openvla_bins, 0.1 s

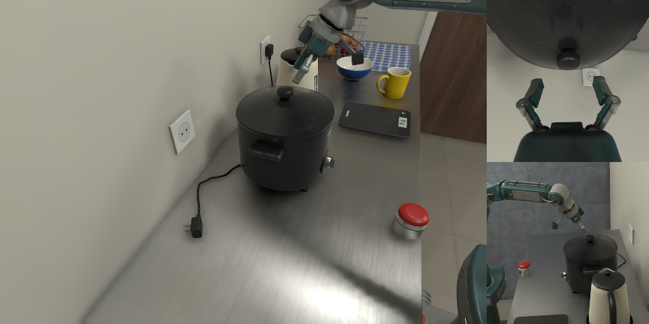R 121 -203 664, -44 62 65, -17 65 -74, 64. Camera 572, -6 -75 -66

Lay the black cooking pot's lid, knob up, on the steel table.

124 134 134 129 128 128 216
